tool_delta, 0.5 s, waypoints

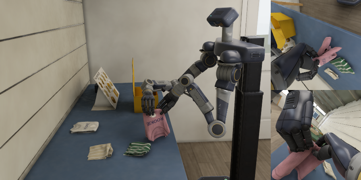R 68 561 1393, -1 84 -55, 0 -55 -84, 5, tips 16 40 123, 21 60 124, 4 60 125, -13 56 122, -27 58 109. L 125 560 1392, -72 59 -36, -2 -54 -84, 4, tips 16 -41 122, 20 -58 124, 4 -62 124, -12 -58 122, -27 -59 109. Base. Camera 728, -1 29 96, 100 4 0

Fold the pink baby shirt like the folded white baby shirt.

R499512524500500500495t501506498i500495498m500497499r500501500l500501500 L517512516500500500496t500495498i500503499m500500500r500500500l499499500 B500500500
